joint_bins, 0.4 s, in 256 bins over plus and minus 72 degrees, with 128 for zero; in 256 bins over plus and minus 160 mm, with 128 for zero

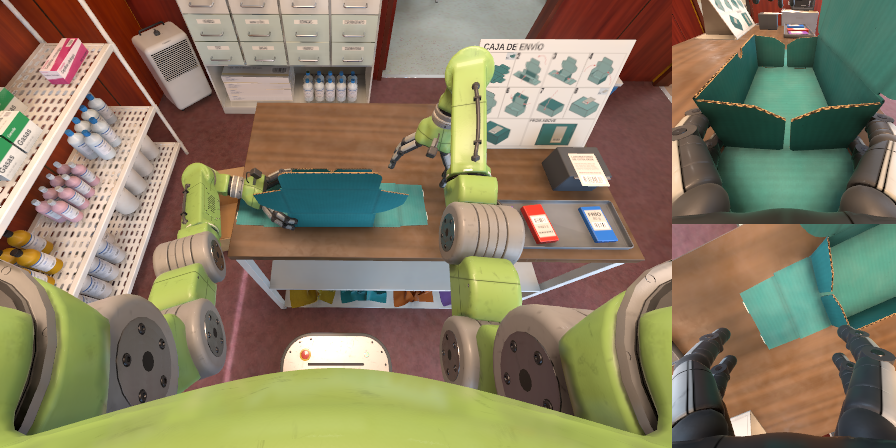R joints 5 8 75 24 67 -148 -11, 554 -215 134, -10 12 -99, 38 92 7, 120, tips 18 -68 147, 18 68 147, -18 68 147, -18 -68 146. L joints 19 14 36 24 110 -127 22, 531 114 28, 0 -94 -34, -100 1 -1, 126, tips 19 83 138, 18 -77 142, -18 -77 143, -18 84 139. Torso joints 713. Base. Head 0 63. Camera 96 0 720, 45 0 -89, 0 -100 0

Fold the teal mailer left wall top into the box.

136 127 115 146 113 136 83 242 128 128 128 128 128 128 128 128 128 128 128 128 128 128 128 128 128 128 128 255 127 140 124 128 110 123 128 110 126 128 145 126 128 128 128 128 128 128
